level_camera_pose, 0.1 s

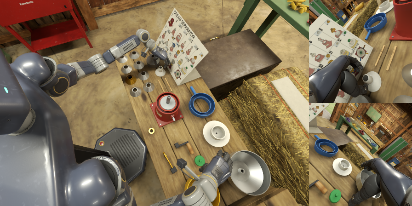R 237 648 8, 20 97 15, 77 -25 59, 96, tips 15 -12 123, 21 106 124, 4 106 125, -13 107 122, -28 104 102. L 35 779 624, 0 100 0, -98 0 22, 46, tips 15 -16 124, 24 -77 125, 6 -77 125, -10 -41 66, -22 -39 60. Base. Camera 864, -1 92 40, 100 1 0
R559662252520597515577475559096t500500500i500500500m500500500r500500500l500500500 L509695406500600500402500522046t500500500i500500500m500500500r500500500l500500500 B500500500

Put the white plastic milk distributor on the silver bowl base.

Lr500500499
